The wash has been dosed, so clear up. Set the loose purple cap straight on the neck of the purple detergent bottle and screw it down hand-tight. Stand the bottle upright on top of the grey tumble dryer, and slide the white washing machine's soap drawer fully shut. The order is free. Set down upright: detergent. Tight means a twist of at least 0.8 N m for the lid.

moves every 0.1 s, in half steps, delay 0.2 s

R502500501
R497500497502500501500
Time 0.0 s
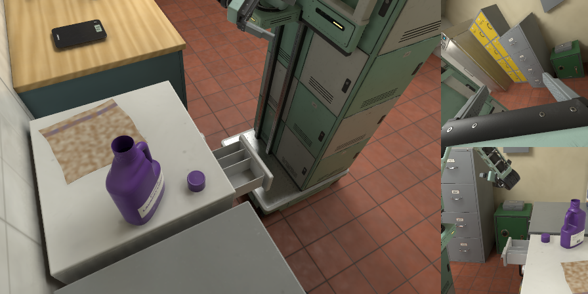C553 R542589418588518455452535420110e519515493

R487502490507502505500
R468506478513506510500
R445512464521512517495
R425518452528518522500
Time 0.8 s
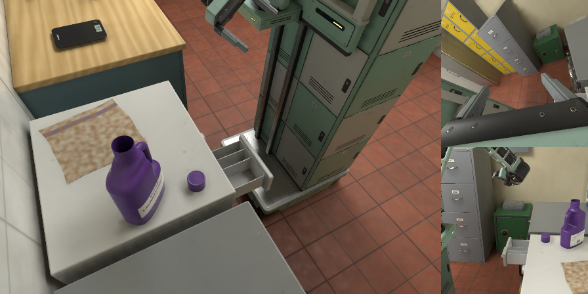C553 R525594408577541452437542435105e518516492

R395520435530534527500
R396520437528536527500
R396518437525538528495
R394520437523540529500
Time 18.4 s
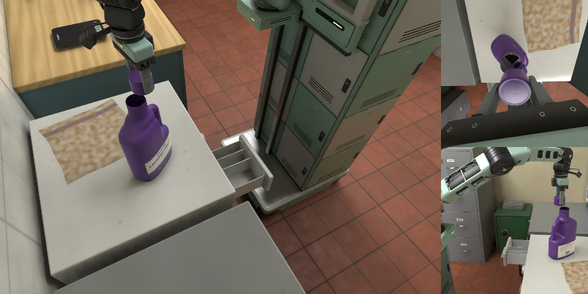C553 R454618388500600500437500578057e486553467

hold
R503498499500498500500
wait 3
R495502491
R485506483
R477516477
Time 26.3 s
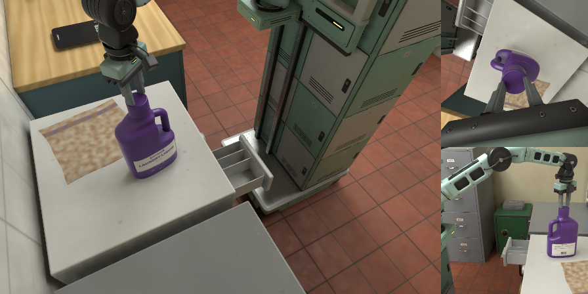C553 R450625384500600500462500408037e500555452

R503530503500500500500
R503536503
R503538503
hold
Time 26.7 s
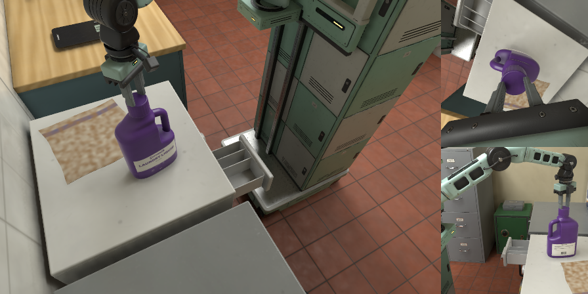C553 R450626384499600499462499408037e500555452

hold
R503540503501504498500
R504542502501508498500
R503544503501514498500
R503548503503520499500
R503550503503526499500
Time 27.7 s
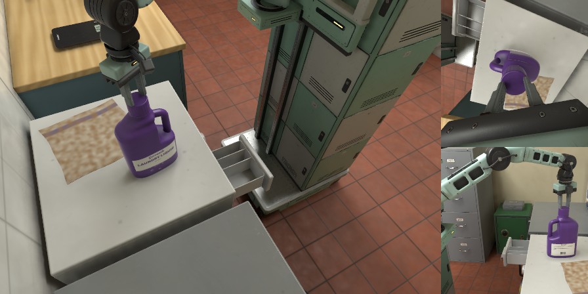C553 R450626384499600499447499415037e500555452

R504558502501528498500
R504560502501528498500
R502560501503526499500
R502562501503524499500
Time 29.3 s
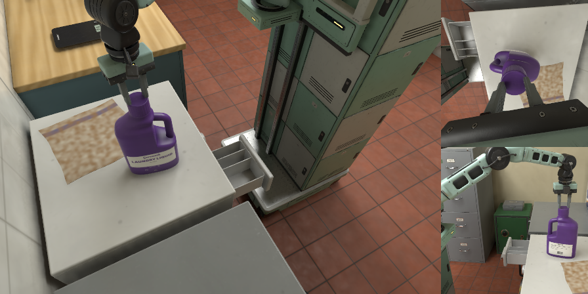C553 R450626384500600499419499441037e502555450

R504570502503520499500
R503570503503514499500
hold
hold
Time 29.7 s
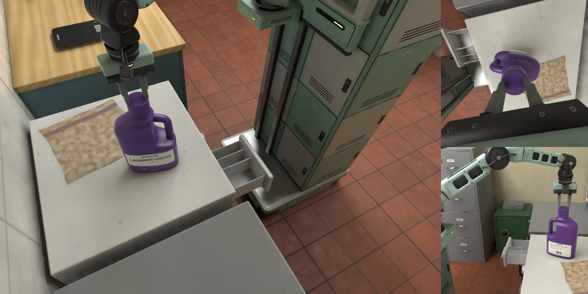C553 R450626384499600499412499452037e502555450

hold
R502556501
R502542501501504498500
R504516502501502498500
R504492502497506501515
R505482504482528506500
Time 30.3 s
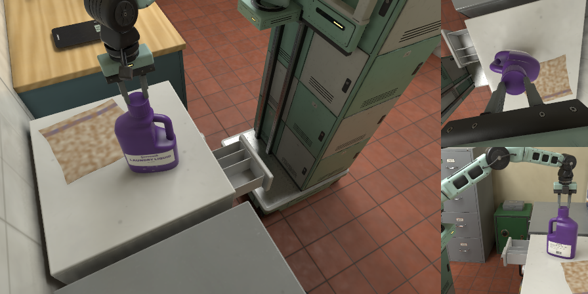C553 R450626384500600500412500453037e503555450

R508478508464556509531
R508480512449574507500
R508486512443580502519e539402573
R507486514439578496500
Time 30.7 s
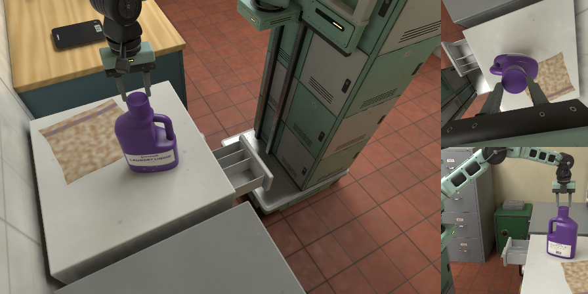C553 R450624384496599490406493468063e506546455

R507488514440572493506
R505490513454554492500
R503494508470536494500
R501496503484516496500
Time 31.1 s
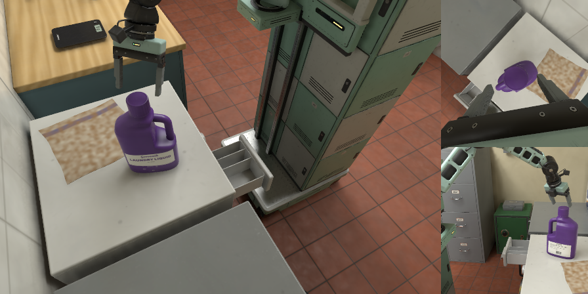C553 R452621386485591461402491516088e512530468

hold
hold
R504500502500500500500
hold
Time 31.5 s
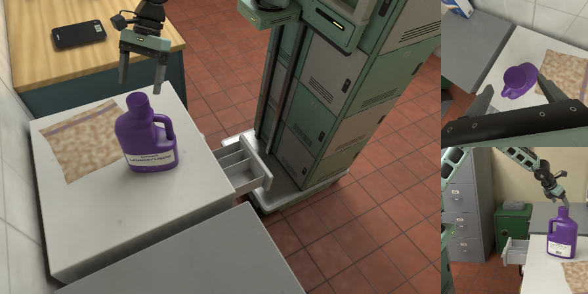C553 R452620388479583448408500538088e512527473

hold
R500508496
R498518488
R495534481
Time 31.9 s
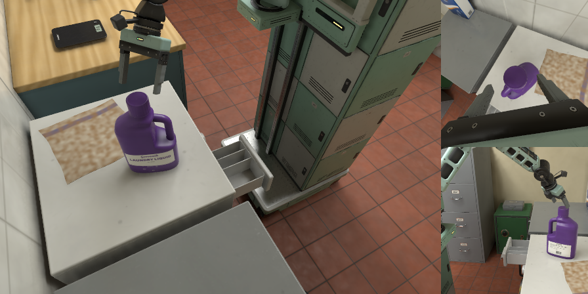C553 R452620388479583448408500538088e512527473

R493544475500500500494
R491546475
R492542477499500502489
R494530482
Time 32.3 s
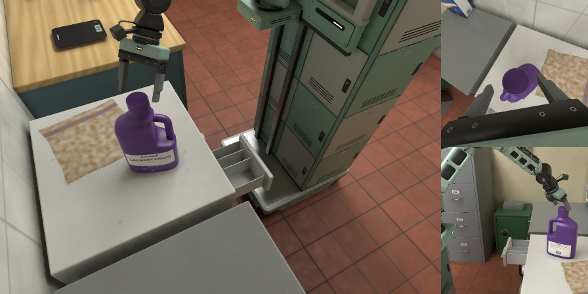C553 R451626384479583448408500538088e510531469

R499522487
R499510493
R502504496
hold
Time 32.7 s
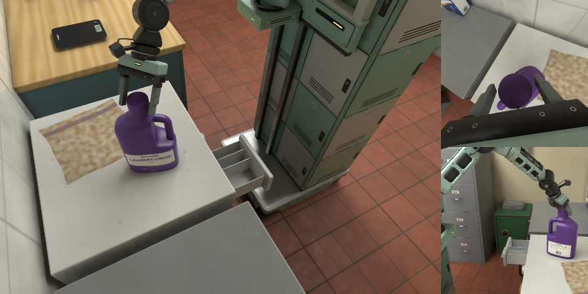C553 R449633381479583448408500538077e507535465

R504498502500500500460
R504498502500500500460
R502498501500500500460
R502498501500500500460
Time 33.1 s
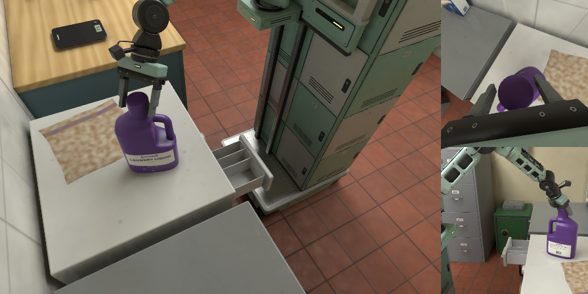C553 R449634380479583448408500538077e506536465

R502498501500500500490
R504498502500500500490
R504498502500500500490
R502492501
R503484499
R503470499
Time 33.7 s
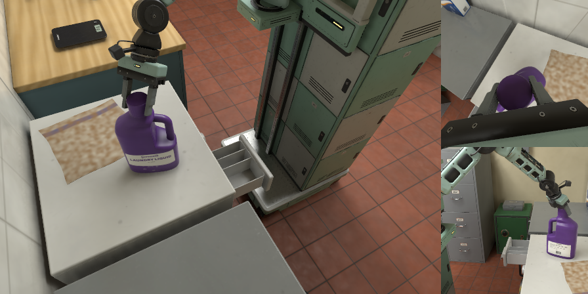C553 R449634380479583448408500538057e506536465

R502456501
R502456501
R501462503
R503474503
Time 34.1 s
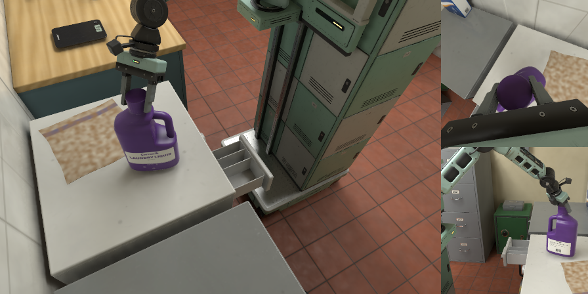C553 R449629380479583448407500538057e508535465

hold
hold
hold
hold
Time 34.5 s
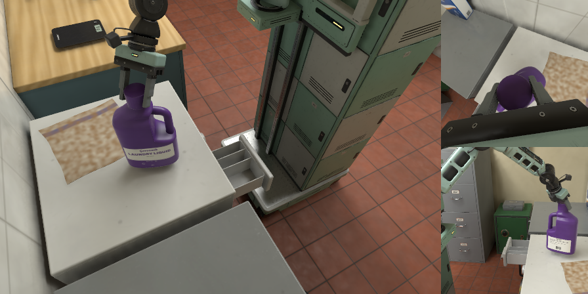C553 R449626380479583448408500538057e509533466

R504486500
R509478495500498500500
R524474479500496500500
R541478463500492500500
R563486442500488500500
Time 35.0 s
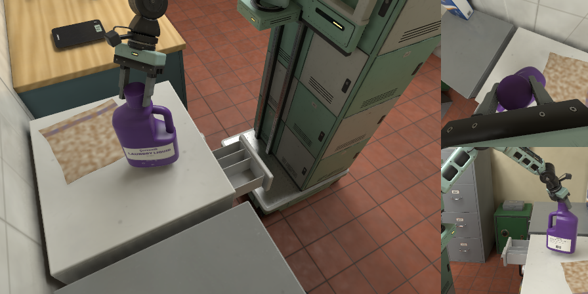C553 R450624379479583448407500537057e510533466

R573490428500486500500
R582494422502484501500
R586496417502484501500
R586494417500482500500
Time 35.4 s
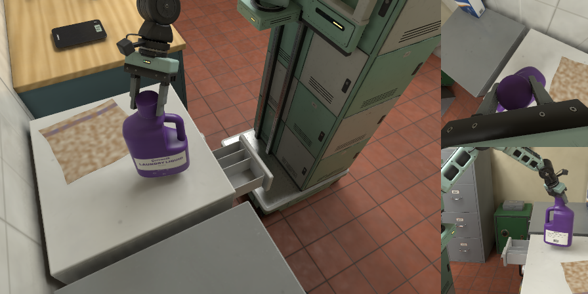C553 R461623368483583447405500530057e515534461

R587496415500482500500
R586494417498482499500
R588496418500484500500
R588494418498484499500
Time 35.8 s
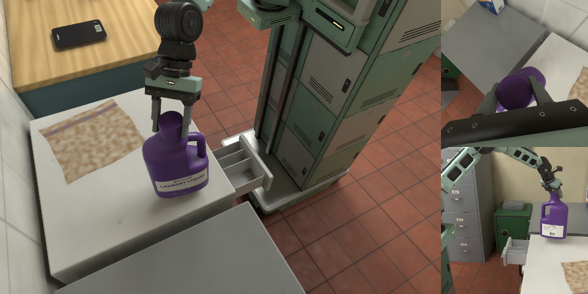C553 R477623351490584446402500519057e521539452

R586494417498482499500
R585494416497482501500
R586496417497482501500
R586496419497484501500
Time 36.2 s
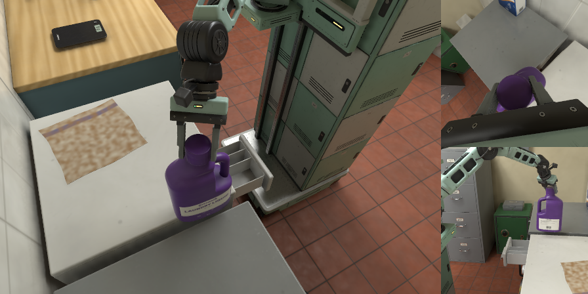C553 R493624335496584445400501507057e527548443

R582500423497484501500
R565514438497488501500
R546528456497492501500
R524534478498496499500
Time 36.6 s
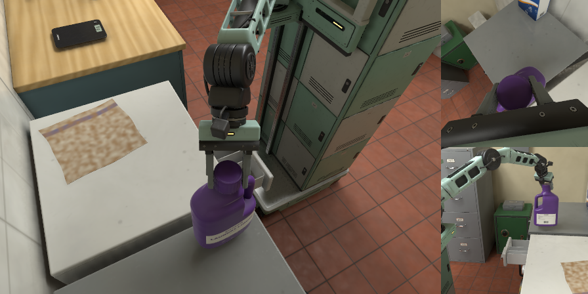C553 R509625319502583445400500497057e531562434

R509530493
R501522503
R498512504
R500504504
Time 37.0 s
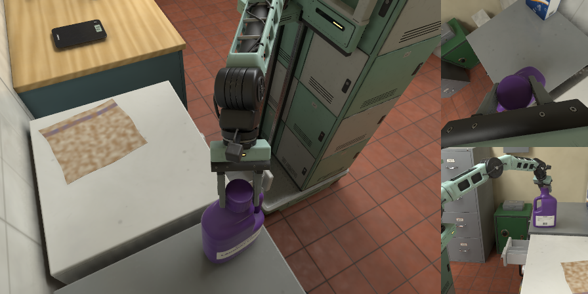C553 R513633314504583444400500494057e533573429

R501502503
hold
hold
R502506501502500501526
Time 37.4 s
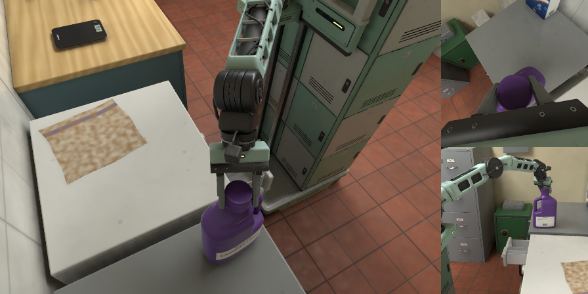C553 R513634314504583444400500494057e532573429

hold
hold
R501506503499500502500
R501496503
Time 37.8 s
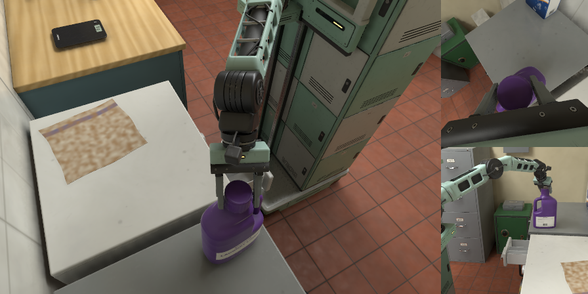C553 R513634314504583445400500494077e532574429

R502486510
R501472518
R500448532
R502432546501496503500
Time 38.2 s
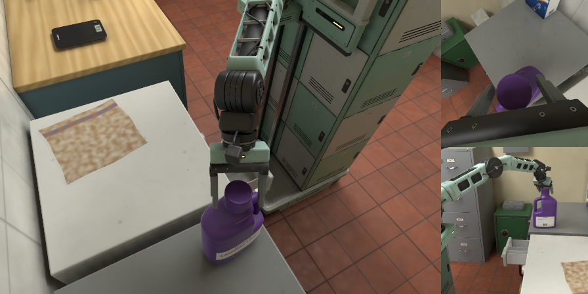C553 R513634315503583444400500494083e533573429

R513434568500480515500e507386555
R529454588501462533500e515378569
R543482605502444546500e523382575
R553506608504436554500e531402571
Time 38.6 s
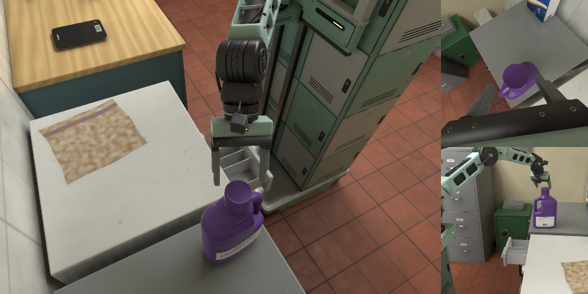C553 R514623325502583444401494486083e534557436

R555528607505432556500e530422562
R556540605507432557500
R551552601508434553500
R548558598509438551495
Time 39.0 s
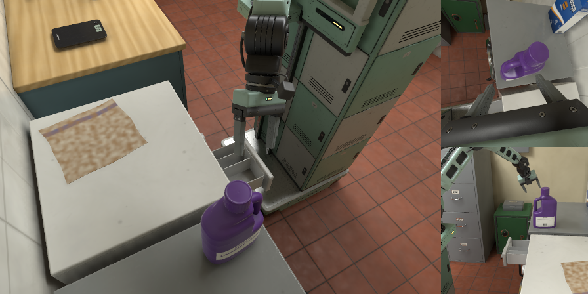C553 R524624345496584445424462448083e539537450

R547566595510438550500
R549570592511440548487
R544576587511444546500
R542574582513448542500
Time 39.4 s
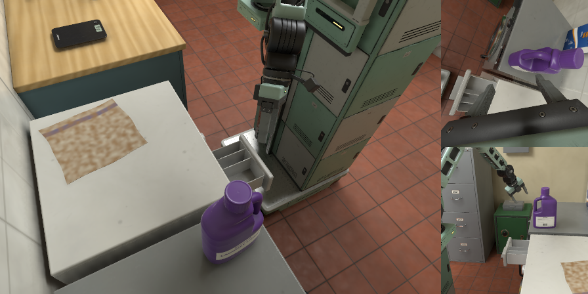C553 R532634361490584447462447424083e547529457

R527550555508466527500
R512522524504486512500
hold
hold
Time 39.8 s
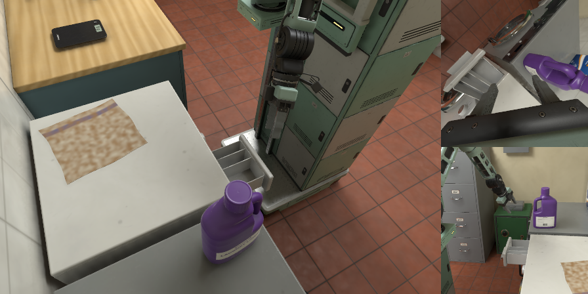C553 R539648376486585449504449414070e560530457

hold
hold
R505508509502494505490e498500499
R518536536506476518500
R527558555508464527500
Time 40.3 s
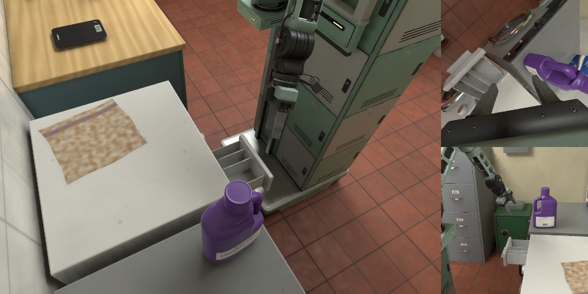C553 R540648376485584449505449414070e561530456

R524548547508472523500
Re510506496
R503502503501498503500e487498499
Re477496497
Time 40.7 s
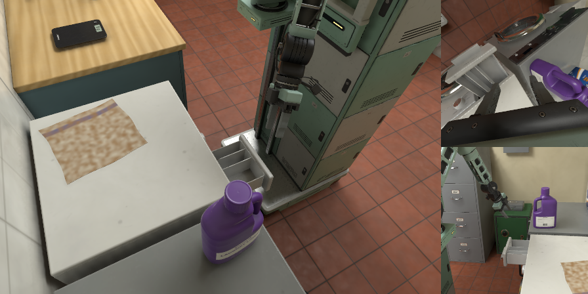C553 R543655383483584449524453415060e566533455

R501502503499498502488
R512524522504486510500e498508490
R525556549508470523500e523526481
R525556549508470523500e524528479
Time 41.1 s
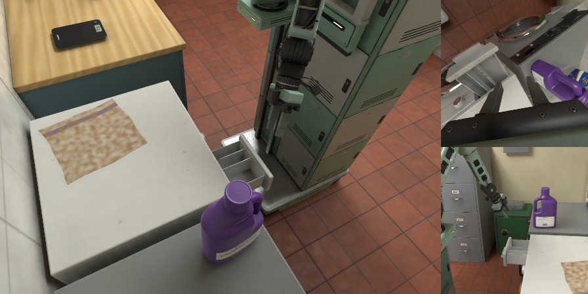C553 R543656384482584449527455415048e563532454

R515530526e505514487
R504508506502494505488e485502494
R511528522505486513500e495514485
R524560547510468524491e510536470
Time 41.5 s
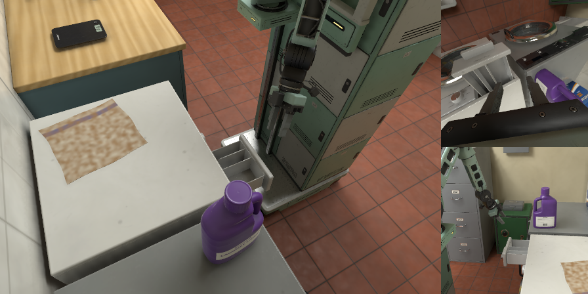C553 R547665391480584450544462419048e566536451

R530586562511460531500e519558454
R529598562512460529495e515574443
R523600549510470524500e516586442
R516604535508478518500
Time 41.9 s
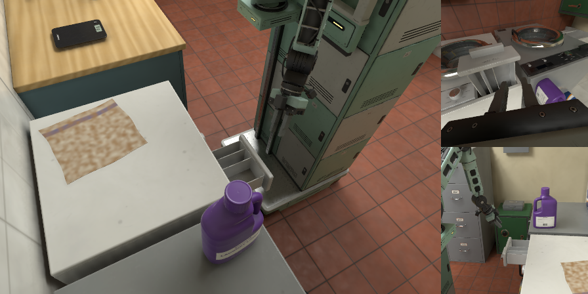C553 R550672396478584451558471424027e566542446

R508604518504486510500
R501602509
R490596498
R482588492500500500500
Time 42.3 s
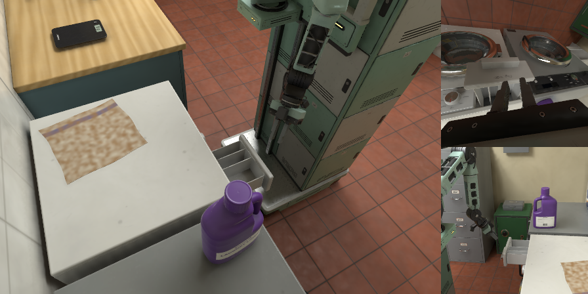C553 R554692405475584452575485436022e570560435

R473558487
R471528486
R479504489
hold
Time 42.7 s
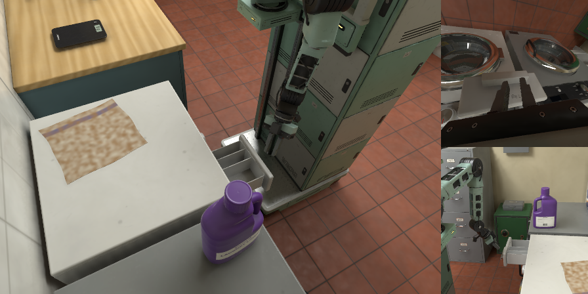C553 R551710404475584452576487437022e567577428

R498498499
hold
hold
hold
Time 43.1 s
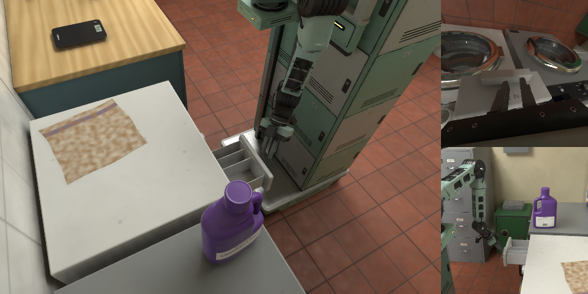C553 R548712402475584452577486437022e564577428

hold
R501500503
hold
hold
R499498502
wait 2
R490498494
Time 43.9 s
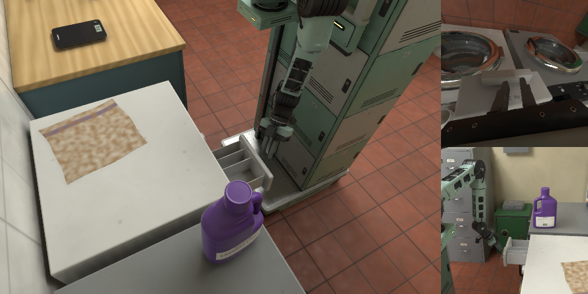C553 R548712402475584452577486437022e564578428

R477500488
R459500479
R446500473
R434498466
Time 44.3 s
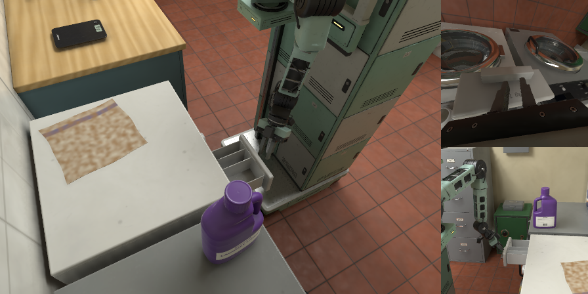C553 R545712401475584452577487437022e562577427

R425498462
R423496462
R421496461
R423496462
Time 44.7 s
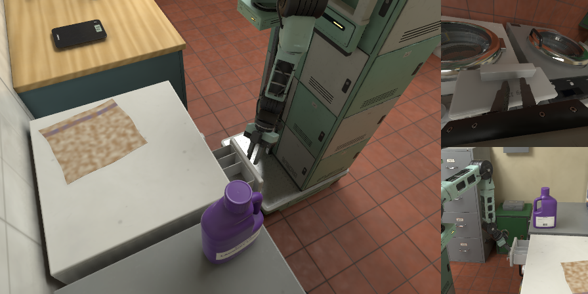C553 R532712395475584452576486437022e552578426

R423498462
R432498465
R444498473
R460498481
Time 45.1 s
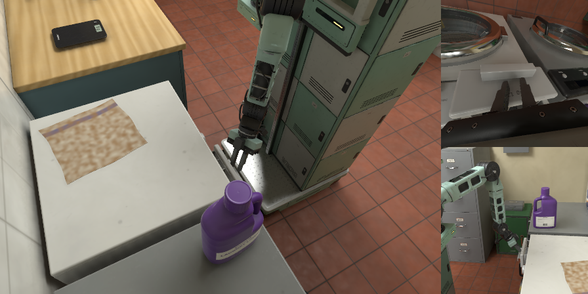C553 R517712387475584452576486437022e540578427

R469498485
R477498488
R482498492
R485498494
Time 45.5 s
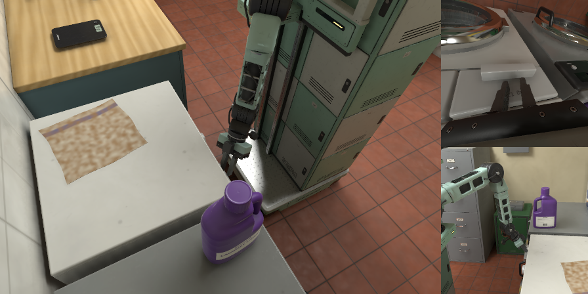C553 R510712383475584452577486437022e533579427

hold
hold
R494496498e514502497
R507494503498500504505e523498497
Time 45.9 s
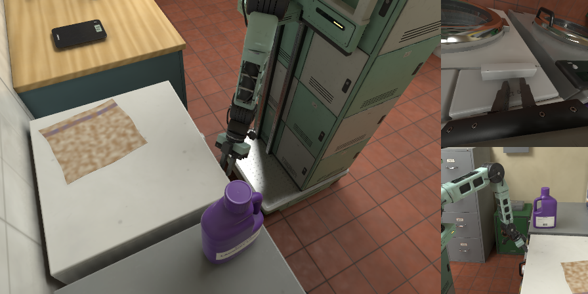C553 R509712383476585452577486437021e532579428

R529486514e536488497
R552476526499500502538e545474501
R570460535
R568444535500500500540
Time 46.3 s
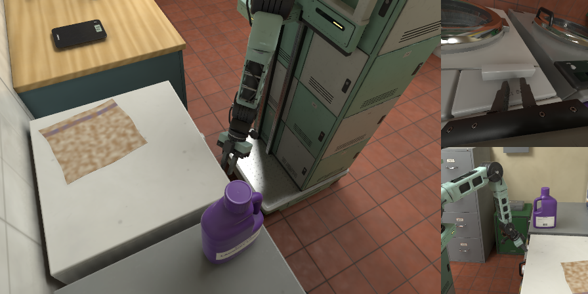C553 R512711385475584452577487437022e535578427

R559434531500500500540
R547436524500500500540
R532450517500500500517
R521466511
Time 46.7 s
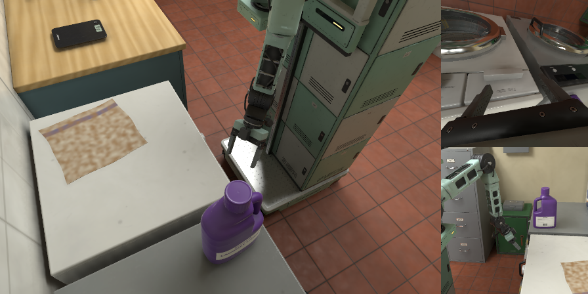C553 R524700391475584452577486437104e544568430

R510484506
hold
hold
hold
